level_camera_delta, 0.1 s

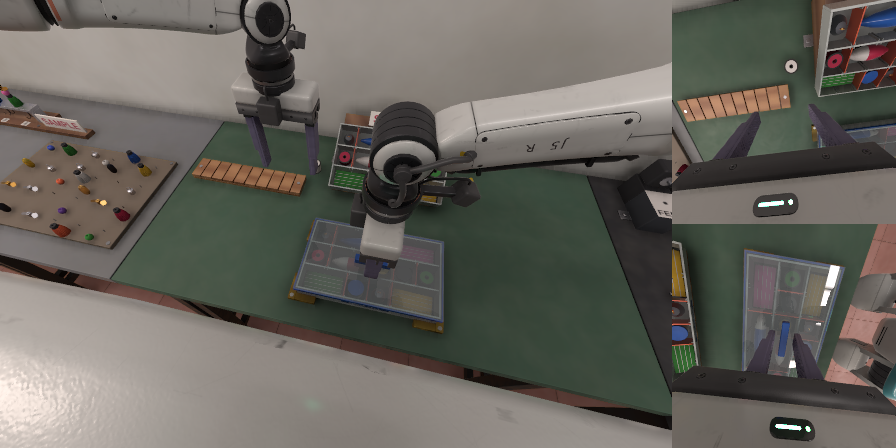R 66 434 206, 0 100 0, -22 0 -98, 34. L -95 392 407, 0 100 0, 97 0 -22, 90. Base. Camera 484, 0 84 55, 100 0 0

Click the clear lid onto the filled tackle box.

R501495500 L500500500500500500500 B500500500
